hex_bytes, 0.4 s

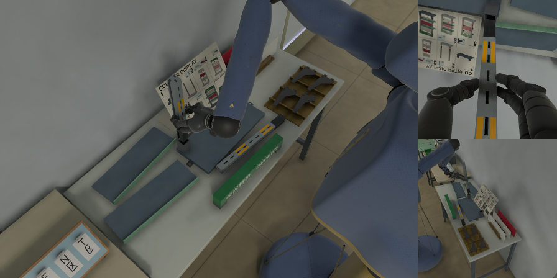R -114 1084 886, -62 54 58, -63 11 -77, 28, tips 0 -25 176, 15 26 178, -15 25 178. Base. Camera 1399, -1 81 58, 100 1 0

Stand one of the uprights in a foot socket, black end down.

8177EF8107FE7FE7EBE92800800800800800800800800800800800800
